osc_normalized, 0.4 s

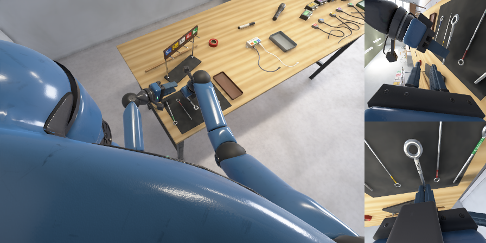R 534 214 49, 17 36 -92, -87 48 3, 6. L 503 267 122, 83 -47 -29, -23 19 -95, 26. Camera 84 26 772, 37 17 -91, 42 -91 0

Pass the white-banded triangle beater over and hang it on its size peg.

[0.229, -0.206, 0.050, 0.229, 0.283, -0.212, 1.00, 0.089, -0.272, -0.005, -0.228, -0.114, -0.009, 0.44]
